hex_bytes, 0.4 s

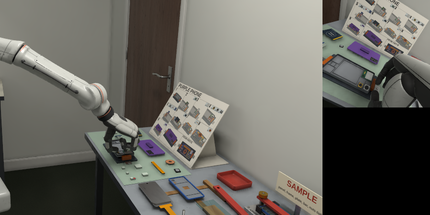R -119 569 1272, -5 99 12, 92 0 39, 7, tips 24 46 155, 25 88 157, 9 61 105, -14 57 94, -30 56 84. Base. Camera 1395, 2 28 96, 100 -8 0

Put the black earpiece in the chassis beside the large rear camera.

80E7FA79D800800800F25800800800800800800800800800800800800800800800800800800
